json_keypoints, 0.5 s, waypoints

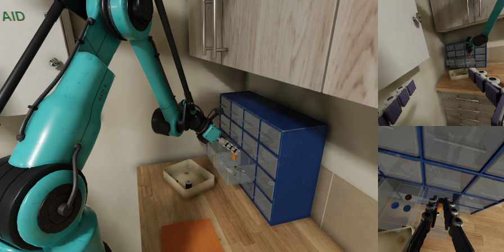R 442 -680 217, 2 -74 -67, -100 -2 -1, 12. L 506 85 380, 35 -93 -7, -93 -35 2, 116. Camera -278 -336 625, 91 -21 -37, -24 -97 -3
{"right": {"points": [439.9, -590.9, 297.0, 458.0, -680.0, 217.1, 425.6, -680.5, 216.9]}, "left": {"points": [464.1, 196.7, 388.9, 442.9, 60.6, 381.4, 570.0, 108.9, 379.1]}}

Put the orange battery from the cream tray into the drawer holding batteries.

{"right": {"points": [431.6, -601.6, 285.4, 442.3, -690.3, 204.6, 422.3, -690.4, 204.5]}, "left": {"points": [464.0, 196.9, 388.7, 442.8, 60.8, 381.4, 569.9, 109.0, 379.2]}}
